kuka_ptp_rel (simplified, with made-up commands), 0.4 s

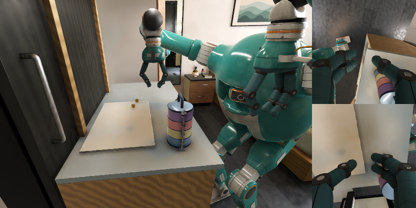R joints 136 76 -74 117 113 -96 -81, 445 -163 894, 0 0 -100, -91 42 0, 26, tips 0 -22 146, 12 21 147, -12 21 147. L joints 128 91 -54 136 -55 102 70, 337 218 916, 0 1 -100, 98 -20 0, 27, tips 0 23 146, 12 -21 147, -12 -21 147. Torso joints 273. Base. Camera 694 406 1077, -37 -83 -41, -91 42 -2

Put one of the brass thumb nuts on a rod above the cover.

R: PTP_REL {A1 -9.15, A2 10.96, A3 -0.96, A4 0.74, A5 -5.96, A6 3.34, A7 -10.56}
R: GRIP(26.0)
L: GRIP(27.5)
